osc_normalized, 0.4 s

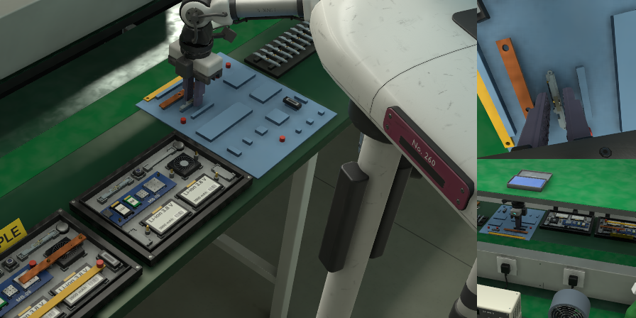R 781 85 20, 1 0 -100, -91 -41 -1, 17. Base. Camera -419 656 1040, 64 -38 -67, -44 -89 7

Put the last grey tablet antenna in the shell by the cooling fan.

[0.000, 0.000, 0.000, 0.000, 0.000, 0.000, 0.89, 0.000, 0.000, 0.000]
